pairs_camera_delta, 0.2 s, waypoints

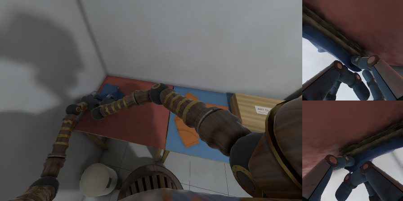R -312 12 1027, 5 -24 97, -22 -95 -23, 17, tips 0 -6 176, -26 0 113, 0 30 179, -141 0 160. L -449 -11 1043, 16 -26 95, -24 92 30, 18, tips 0 8 178, -26 0 113, 0 -30 179, -50 0 179. Base. Camera 890, 0 -58 -81

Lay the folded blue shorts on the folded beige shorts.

R: position x=-1 y=+1 z=-1 grip=-1 thumb thumb_x=+0 thumb_y=+1 thumb_z=+0 index index_x=+1 index_y=+0 index_z=+0 middle middle_x=+0 middle_y=+1 middle_z=+0 ring ring_x=+1 ring_y=+0 ring_z=+0 | L: position x=+0 y=+2 z=-1 grip=+6 thumb thumb_x=+0 thumb_y=+7 thumb_z=+2 index index_x=+0 index_y=+0 index_z=+1 middle middle_x=+0 middle_y=+0 middle_z=+0 ring ring_x=+0 ring_y=+0 ring_z=+0 | base forward=+0 left=+0 turn_left=+0.0
